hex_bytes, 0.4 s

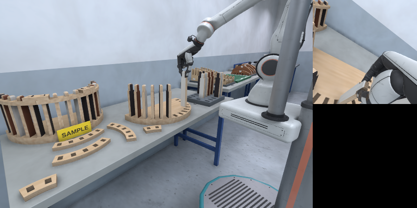R 180 146 1057, 0 100 1, -58 -1 82, 6, tips 22 48 176, 22 86 177, 9 64 89, -14 60 80, -31 59 73. Base. Camera 402, -1 31 95, 100 2 0

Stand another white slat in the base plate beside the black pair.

B386B68128087F087EFFF800800800800800800800800800800800800800800800800800800
